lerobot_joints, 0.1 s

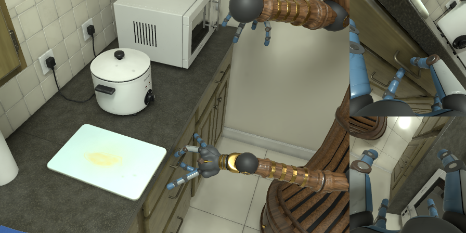R joints -9 105 76 147 80 93 96, 290 -527 1119, 22 -4 -98, 55 -82 15, 195, tips 0 -110 179, 109 0 179, 0 109 179, -109 0 179. L joints -3 13 -27 91 31 -35 153, 763 -176 819, 67 -67 -33, 23 -23 95, 28, tips 0 23 179, 146 0 158, 0 -24 179, -146 0 157. Torso joints 315. Camera 1132 694 1896, -28 -69 -67, -93 38 -1
{"right_j1.pos": -8.7, "right_j2.pos": 104.9, "right_j3.pos": 75.9, "right_j4.pos": 146.8, "right_j5.pos": 80.1, "right_j6.pos": 93.3, "right_j7.pos": 96.0, "right_grip.pos": 100, "right_thumb_x.pos": 0.0, "right_thumb_y.pos": -109.6, "right_thumb_z.pos": 178.9, "right_index_x.pos": 109.4, "right_index_y.pos": 0.0, "right_index_z.pos": 179.0, "right_middle_x.pos": 0.0, "right_middle_y.pos": 109.4, "right_middle_z.pos": 179.0, "right_ring_x.pos": -109.4, "right_ring_y.pos": 0.0, "right_ring_z.pos": 179.0, "left_j1.pos": -2.8, "left_j2.pos": 12.6, "left_j3.pos": -26.5, "left_j4.pos": 91.2, "left_j5.pos": 31.4, "left_j6.pos": -34.6, "left_j7.pos": 153.5, "left_grip.pos": 14, "left_thumb_x.pos": 0.0, "left_thumb_y.pos": 23.5, "left_thumb_z.pos": 178.6, "left_index_x.pos": 146.1, "left_index_y.pos": 0.0, "left_index_z.pos": 157.6, "left_middle_x.pos": 0.3, "left_middle_y.pos": -23.8, "left_middle_z.pos": 178.7, "left_ring_x.pos": -146.3, "left_ring_y.pos": 0.0, "left_ring_z.pos": 157.4, "t1.pos": 315.1}

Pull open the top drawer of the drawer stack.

{"right_j1.pos": -8.7, "right_j2.pos": 104.9, "right_j3.pos": 75.9, "right_j4.pos": 146.8, "right_j5.pos": 80.1, "right_j6.pos": 93.3, "right_j7.pos": 96.0, "right_grip.pos": 100, "right_thumb_x.pos": 0.0, "right_thumb_y.pos": -109.6, "right_thumb_z.pos": 178.9, "right_index_x.pos": 109.4, "right_index_y.pos": 0.0, "right_index_z.pos": 179.0, "right_middle_x.pos": 0.0, "right_middle_y.pos": 109.4, "right_middle_z.pos": 179.0, "right_ring_x.pos": -109.4, "right_ring_y.pos": 0.0, "right_ring_z.pos": 179.0, "left_j1.pos": -2.8, "left_j2.pos": 12.6, "left_j3.pos": -26.5, "left_j4.pos": 91.2, "left_j5.pos": 31.4, "left_j6.pos": -34.6, "left_j7.pos": 153.4, "left_grip.pos": 12, "left_thumb_x.pos": 0.0, "left_thumb_y.pos": 20.4, "left_thumb_z.pos": 178.5, "left_index_x.pos": 146.4, "left_index_y.pos": 0.0, "left_index_z.pos": 157.3, "left_middle_x.pos": 0.3, "left_middle_y.pos": -20.3, "left_middle_z.pos": 178.7, "left_ring_x.pos": -146.2, "left_ring_y.pos": 0.0, "left_ring_z.pos": 157.4, "t1.pos": 315.1}
